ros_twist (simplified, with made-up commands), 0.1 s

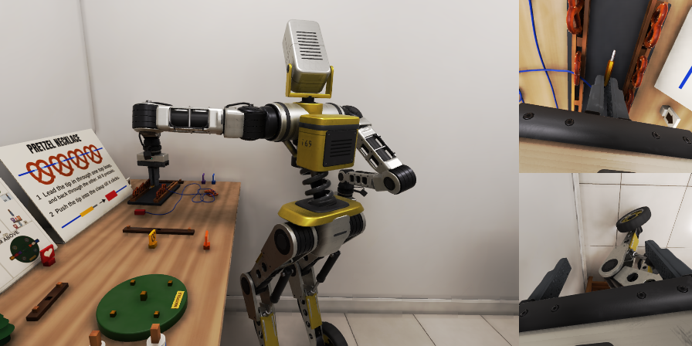R 80 -302 661, 0 -2 -100, -96 30 0, 110. L 451 426 837, 0 0 -100, 62 78 0, 7. Base. Camera -709 678 1208, 80 -53 -27, -54 -84 4

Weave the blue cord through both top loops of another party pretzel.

right_twist: {linear: {x: 0.000, y: 0.000, z: 0.000}, angular: {x: 0.00, y: 0.00, z: 0.00}}
right_gripper: {position: 0.110}
left_twist: {linear: {x: 0.006, y: 0.024, z: 0.002}, angular: {x: -0.05, y: -0.02, z: 1.71}}
left_gripper: {position: 0.000}
cmd_vel: {linear: {x: 0.000, y: 0.000}, angular: {z: 0.00}}
